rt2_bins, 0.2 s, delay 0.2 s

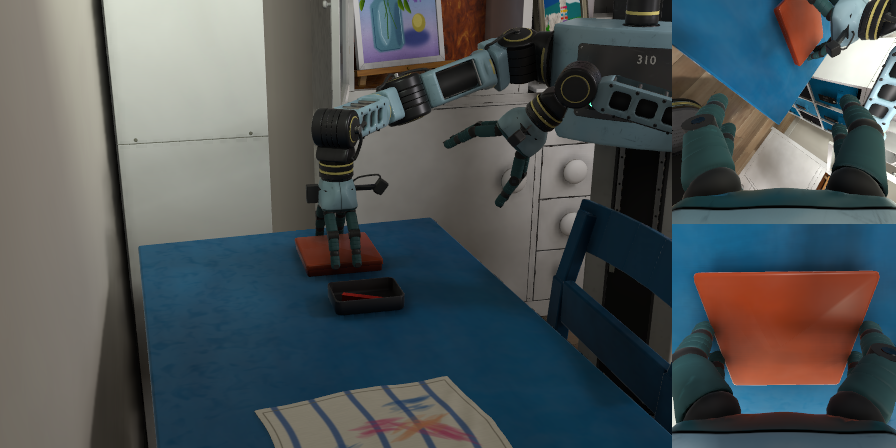R 596 -346 18, 1 0 -100, 71 71 0, 112, tips 18 -77 124, 19 81 122, -19 81 122, -19 -77 125. L 453 -143 162, 11 -70 -70, 12 -69 71, 112, tips 19 66 131, 19 -66 131, -19 -66 131, -19 66 131. Camera 1789 467 570, -78 -53 -33, -56 83 -2

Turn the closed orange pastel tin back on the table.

0 128 128 128 128 128 128 0 128 118 122 128 136 122 128 136 122 128 118 121 128 128 128 128 128 128 0 128 128 128 128 128 128 128 128 128 128 128 128
